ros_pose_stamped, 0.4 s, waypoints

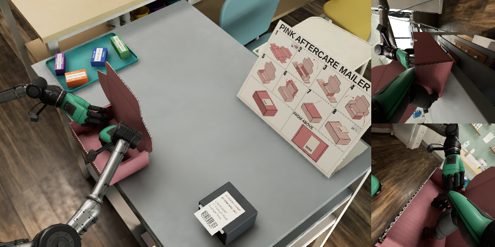R 582 -31 838, 2 1 -100, 0 100 1, 60, tips 15 9 125, 21 83 126, 4 87 126, -13 85 121, -27 88 110. L 619 109 850, 77 -7 -63, 6 100 -3, 4, tips 15 -38 123, 21 -57 124, 4 -57 125, -12 -58 121, -27 -59 109. Base. Camera 324 -758 1895, 38 51 -78, 80 -60 0
right_pose: {position: {x: 0.5821, y: -0.0309, z: 0.8378}, orientation: {x: 0.001, y: 1.000, z: 0.005, w: 0.008}}
right_gripper: {position: 0.0604}
right_thumb: {thumb_x: 0.0149, thumb_y: 0.0091, thumb_z: 0.1245}
right_index: {index_x: 0.0212, index_y: 0.0825, index_z: 0.1258}
right_middle: {middle_x: 0.0038, middle_y: 0.0865, middle_z: 0.1261}
right_ring: {ring_x: -0.0125, ring_y: 0.0848, ring_z: 0.1213}
right_little: {little_x: -0.0274, little_y: 0.0875, little_z: 0.1096}
left_pose: {position: {x: 0.6194, y: 0.1087, z: 0.8498}, orientation: {x: 0.019, y: 0.904, z: -0.028, w: 0.427}}
left_gripper: {position: 0.0044}
left_thumb: {thumb_x: 0.0147, thumb_y: -0.0377, thumb_z: 0.1230}
left_index: {index_x: 0.0205, index_y: -0.0568, index_z: 0.1237}
left_middle: {middle_x: 0.0043, middle_y: -0.0575, middle_z: 0.1245}
left_ring: {ring_x: -0.0121, ring_y: -0.0578, ring_z: 0.1215}
left_little: {little_x: -0.0274, little_y: -0.0591, little_z: 0.1094}
base: {forward: 0.0000, left: 0.0000, turn_left: 0.000}

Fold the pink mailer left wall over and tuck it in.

right_pose: {position: {x: 0.5855, y: -0.0101, z: 0.8357}, orientation: {x: -0.015, y: 1.000, z: -0.001, w: 0.007}}
right_gripper: {position: 0.0632}
right_index: {index_x: 0.0209, index_y: 0.0847, index_z: 0.1257}
right_middle: {middle_x: 0.0037, middle_y: 0.0902, middle_z: 0.1261}
right_ring: {ring_x: -0.0125, ring_y: 0.0849, ring_z: 0.1213}
right_little: {little_x: -0.0273, little_y: 0.0875, little_z: 0.1096}
left_pose: {position: {x: 0.6202, y: 0.1310, z: 0.8484}, orientation: {x: 0.004, y: 0.902, z: -0.023, w: 0.431}}
left_gripper: {position: 0.0001}
left_thumb: {thumb_x: 0.0176, thumb_y: -0.0611, thumb_z: 0.1129}
left_index: {index_x: 0.0205, index_y: -0.0468, index_z: 0.1197}
left_middle: {middle_x: 0.0044, middle_y: -0.0509, middle_z: 0.1217}
left_ring: {ring_x: -0.0117, ring_y: -0.0540, ring_z: 0.1202}
left_little: {little_x: -0.0273, little_y: -0.0580, little_z: 0.1088}
base: {forward: -0.0001, left: 0.0001, turn_left: 0.000}
